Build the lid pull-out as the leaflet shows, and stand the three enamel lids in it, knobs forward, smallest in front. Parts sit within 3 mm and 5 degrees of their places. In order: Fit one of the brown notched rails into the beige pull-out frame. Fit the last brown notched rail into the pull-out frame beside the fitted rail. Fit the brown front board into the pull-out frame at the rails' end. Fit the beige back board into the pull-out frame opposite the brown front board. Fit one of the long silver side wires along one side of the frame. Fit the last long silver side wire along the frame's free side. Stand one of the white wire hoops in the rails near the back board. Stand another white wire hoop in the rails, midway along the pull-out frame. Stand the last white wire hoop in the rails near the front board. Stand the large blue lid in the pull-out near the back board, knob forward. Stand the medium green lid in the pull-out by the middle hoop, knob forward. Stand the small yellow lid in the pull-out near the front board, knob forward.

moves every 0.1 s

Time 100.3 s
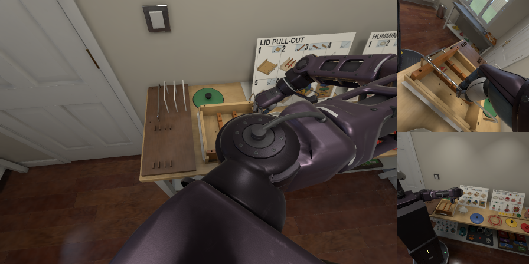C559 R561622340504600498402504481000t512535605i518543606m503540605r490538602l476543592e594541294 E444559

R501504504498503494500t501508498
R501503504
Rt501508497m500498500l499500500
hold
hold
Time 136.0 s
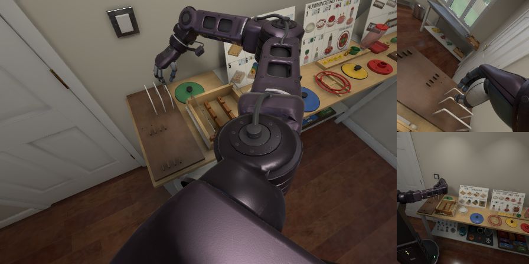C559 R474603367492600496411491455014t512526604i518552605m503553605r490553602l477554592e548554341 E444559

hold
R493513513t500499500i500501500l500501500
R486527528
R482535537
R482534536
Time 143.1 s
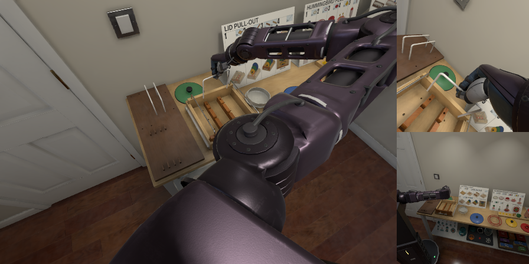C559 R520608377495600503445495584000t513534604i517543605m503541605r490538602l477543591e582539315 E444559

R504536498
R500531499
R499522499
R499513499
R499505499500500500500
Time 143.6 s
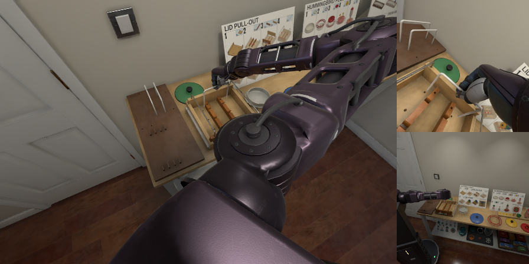C559 R521620376495600503447495585000t513534604i517543605m503541605r490538602l477543591e580544318 E444559

hold
hold
hold
hold
hold
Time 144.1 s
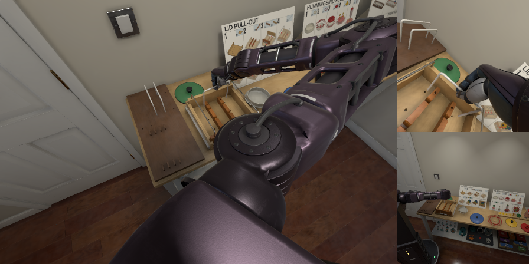C559 R521621377495600503447495585000t513534604i517543605m503541605r490538602l477543591e580544318 E444559

hold
R498500500
hold
hold
hold
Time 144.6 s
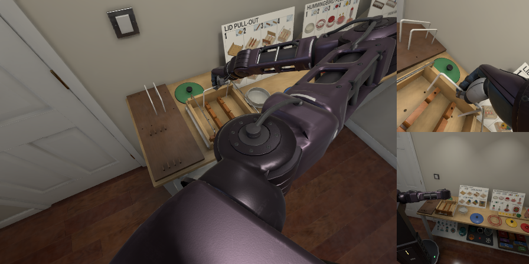C559 R521621377495600503447495585000t513534604i517543605m503541605r490538602l477543591e580544319 E444559

R499502500500501500500
R499505500500501501500
R498508501499501501500
R498509501499501501500
R498508501
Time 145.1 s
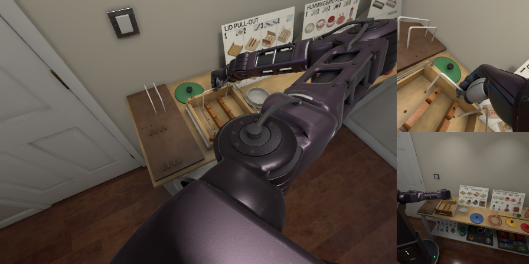C559 R520624377494600502449495586000t513534604i517543605m503541605r490538602l477543591e579545320 E444559

R499506500500501501500
R499503499
R499501499
hold
hold
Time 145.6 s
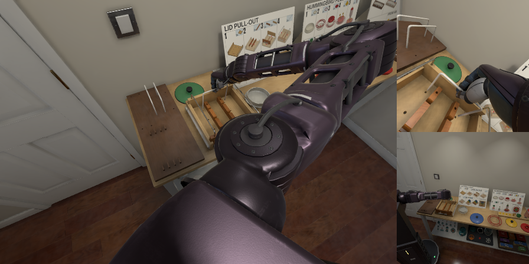C559 R520625378493600502449495586000t513534604i517543605m503541605r490538602l477543591e579546321 E444559

hold
R499500499
R499501499
R499502499
R499502499500499500500
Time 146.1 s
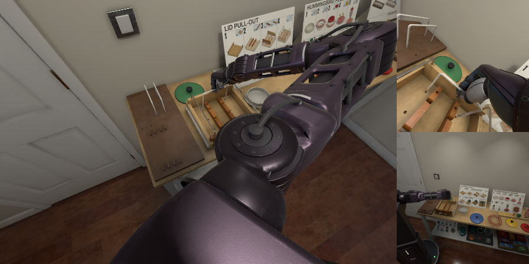C559 R520626378493600502449495586000t513534604i517543605m503541605r490538602l477543591e578546321 E444559

R499503499
R499504499
R499504499
R499504499
R499504500
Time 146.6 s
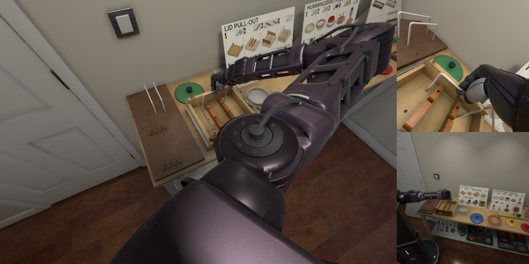C559 R520628378493600502448495585000t513534604i517543605m503541605r490538602l477543591e578547321 E444559

R499503499
R499503499
hold
hold
R499500499
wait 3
Rt500503499i500498499
Rt501500500i500499500
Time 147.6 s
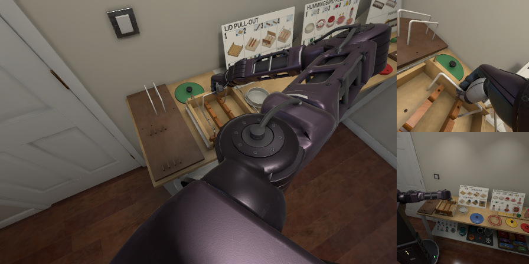C559 R520629378493600502448495585000t513534604i517543605m503541605r490538602l477543591e578548322 E444559

R499500499t500498500i500502500m500502500r500502500l500502500
Rt500496500i500504500m500505500r500505500l500505500
Rt500492500i500510500m500510500r500511500l500508500
Rt500492500i500513500m500509500l499507500
Ri500509499r500508500l500506500
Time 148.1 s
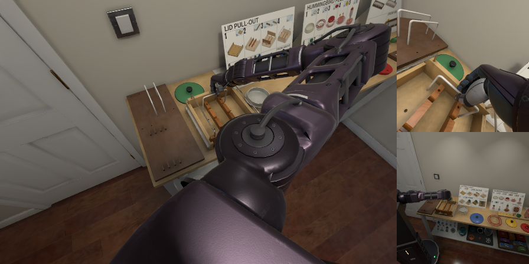C559 R520630378493600502448495585011t513526604i517551606m503550605r490548602l477551591e577548322 E444559

Rt500501500i500501499
Rt500502500r500503500
hold
Rt500501500
R499501500
hold
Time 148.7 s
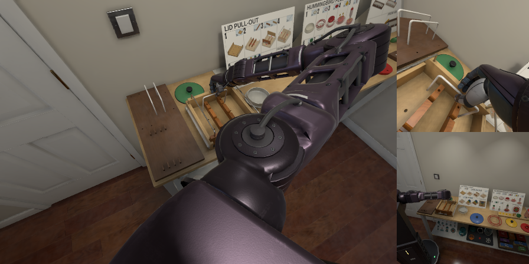C559 R520630378493600502448495585012t513527604i517552605m503552605r490552602l477554591e577548322 E444559

R498501500
R498500500
hold
hold
hold
R495479499500498500500t500499500i500501500m500501500r500501500l500501500e503492495
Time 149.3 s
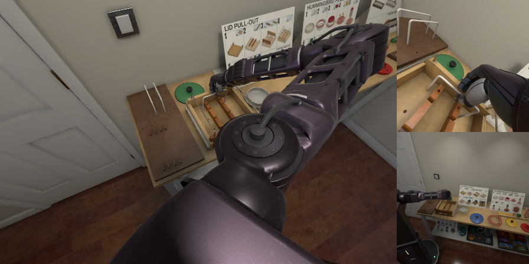C559 R520630378493600502448495585012t513527604i517552605m503552605r490552602l477554591e577548322 E444559

R488461500500494500500e503483495
R474465500501484500500e495485504
R461483501501475500500e484494516
R454495503501470500500e478506522
R451498503501469500500
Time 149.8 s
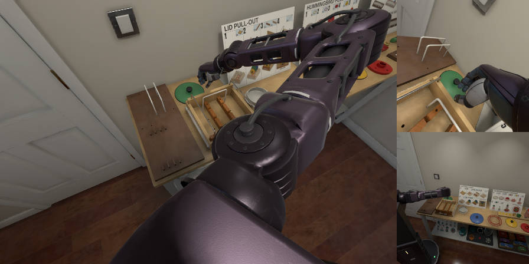C559 R507618379493600500425494566014t513526604i517553605m503553605r489553602l477555591e573544326 E444559

R450498502502468500500
R451498501502468500500
R451499501502469501500
R450501501501468501500
R451504502501469501500
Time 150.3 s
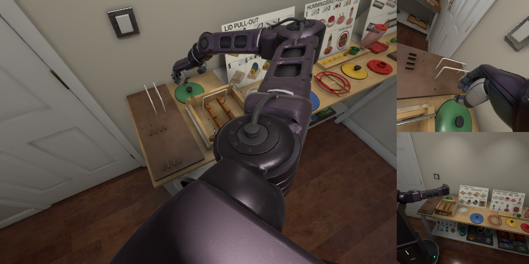C559 R482618380492600498402493516014t513526604i517553605m503553605r489553602l477555591e555554338 E444559

R452505502502469501500
R453506502502469501500
R454506501502470501500
R461505501502475501500
R472503500502482500500
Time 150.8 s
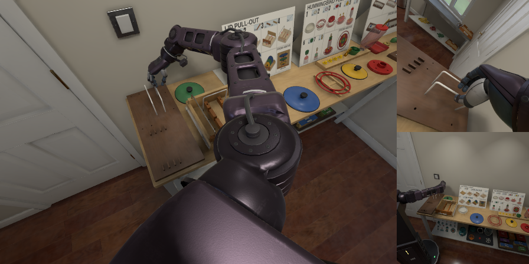C559 R459621381492600496407491464014t513526604i517553605m503553605r489553602l477555591e525563345 E444559

R486501500501491500500
hold
R501499499
hold
hold
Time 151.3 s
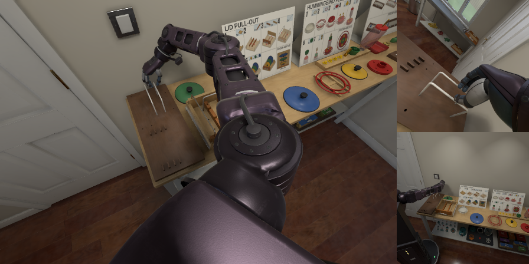C559 R455621381492600496410491457014t513526604i517553605m503553605r489553602l477555591e517565345 E444559

hold
hold
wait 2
R502498498
hold
R501499498
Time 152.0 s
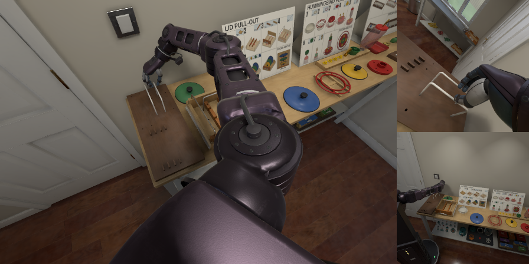C559 R455621381492600496410491457014t513526604i517553605m503553605r489553602l477555591e518564345 E444559

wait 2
R500499498
R500506498500499500500
R501518498
R500524498
R500521498
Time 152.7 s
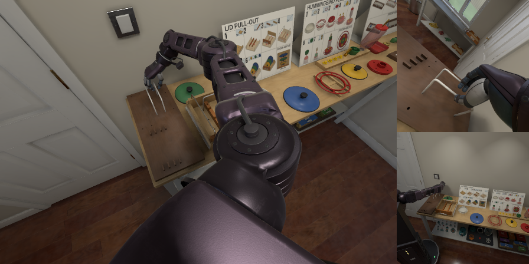C559 R456627381492600496411491456014t513526604i517553605m503553605r489553602l477555591e516568344 E444559

R500514498
R501508498
R500503499
hold
hold
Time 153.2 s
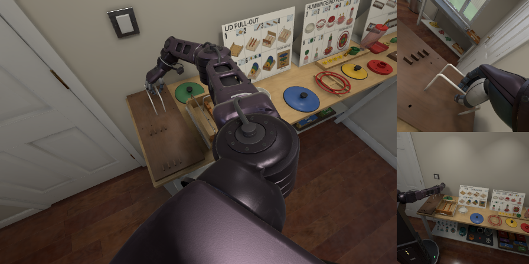C559 R455632381492600496411491456014t513526604i517553605m503553605r489553602l477555591e513570343 E444559

hold
Rt500505500i500496500m500496500r500495500l500496500
hold
Rt500505500i500495500m500495500r500495500l500496500
Rt500504500i500495500m500495500r500495500l500496500
Rt500504500i500495500m500495500r500495500l500496500
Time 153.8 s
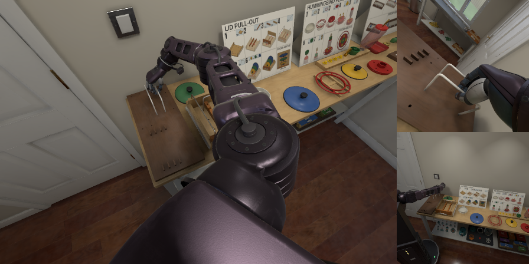C559 R455632381492600496411491456003t513531604i517547605m503547605r489547602l477550591e513570343 E444559

Rt500504500i500495500m500495500r500495500l500496500
Rt500504500m500498500l500495500
Rt500505499i500497499
Rt501507497i500495498m500498499r500496500l500496500
Rr500495500l501500500
